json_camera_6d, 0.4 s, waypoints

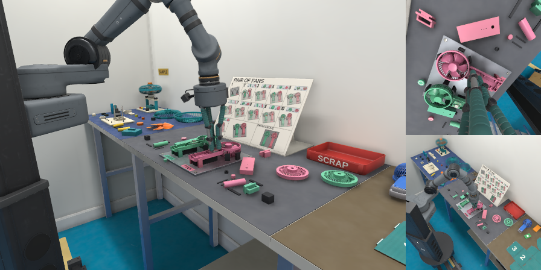R 38 34 856, 9 95 29, 28 26 -92, 12. Base. Camera 319, -3 -96 -26
{"arm": {"position": [0.038, 0.034, 0.856], "rotation": [0.956, -0.165, 0.244, 0.281, 0.259, -0.924], "gripper": 0.012}, "base": [0.000, 0.000, 0.000]}

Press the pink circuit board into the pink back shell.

{"arm": {"position": [0.037, 0.038, 0.854], "rotation": [0.956, -0.167, 0.242, 0.278, 0.247, -0.928], "gripper": 0.000}, "base": [0.000, 0.000, 0.000]}
